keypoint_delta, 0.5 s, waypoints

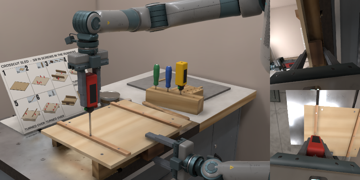R -145 414 1095, 1 100 -1, 73 0 69, 42. L 57 581 1101, -73 0 68, 0 100 0, 70. Base. Camera 624, 0 32 95, 100 -1 0

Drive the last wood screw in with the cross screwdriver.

R498501499496501530506500470 L500498500500504499499504500 B500500500
